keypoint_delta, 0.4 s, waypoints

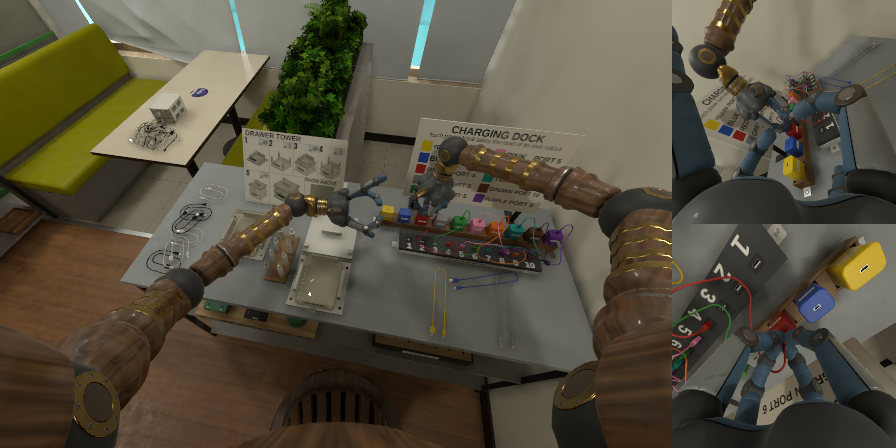R 337 785 630, -2 100 2, 16 -2 99, 0, tips 0 -10 177, 12 2 178, -3 9 179, -13 -3 178. L 149 677 541, 100 0 -9, -9 0 -100, 40, tips 0 30 163, 146 0 157, 0 -30 163, -146 0 157. Base. Head 0 54. Camera 886, 0 81 58, 100 0 0

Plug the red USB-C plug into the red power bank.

R500510500500500503499500495t500508496i485498492m503484490r514503492 L500500500500500496501500505t500501499i500500500m500500500r500500500 B500500500 E500500
